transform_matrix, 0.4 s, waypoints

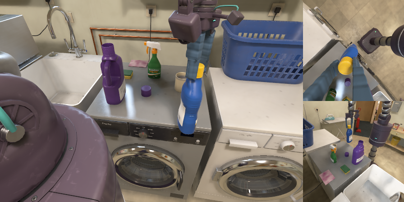R 418 -271 1126, -9 0 -100, -84 54 8, 48. Camera -53 -215 1397, 76 12 -64, 16 -99 -1
matrix: -0.535 -0.840 -0.091 0.418 -0.844 0.536 0.004 -0.271 0.045 0.079 -0.996 1.126; gripper: 0.048

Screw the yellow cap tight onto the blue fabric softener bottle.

matrix: 0.077 -0.985 -0.153 0.396 -0.997 -0.078 -0.002 -0.283 -0.010 0.153 -0.988 1.118; gripper: 0.039
